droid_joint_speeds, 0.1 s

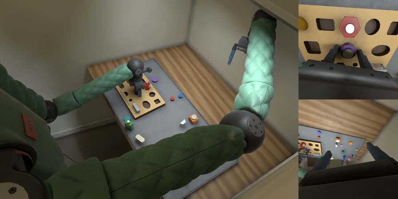R joints 73 15 -66 53 67 -110 13, 974 -127 367, -24 -13 -96, 35 -93 3, 110. L joints 6 13 -10 100 14 -104 -6, 655 258 47, 1 0 -100, -31 -95 0, 59. Torso joints 940. Camera 233 -410 1085, 34 46 -82, 79 -61 -1

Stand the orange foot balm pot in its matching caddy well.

[0.00, 0.00, 0.00, 0.00, 0.00, 0.00, 0.00, 0.00, 0.04, 0.00, 0.00, 0.06, 0.01, -0.09, 0.02, 0.46, 0.001]
